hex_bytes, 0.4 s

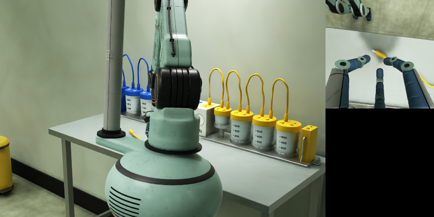R -8 608 1681, 1 100 -5, -42 5 90, 32, tips 0 -33 146, 16 9 147, -16 10 147. Base. Camera 676, 0 27 96, 100 0 0

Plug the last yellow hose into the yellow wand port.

8158389FD7E67DE7C0C61800800800800800800800800800800800800
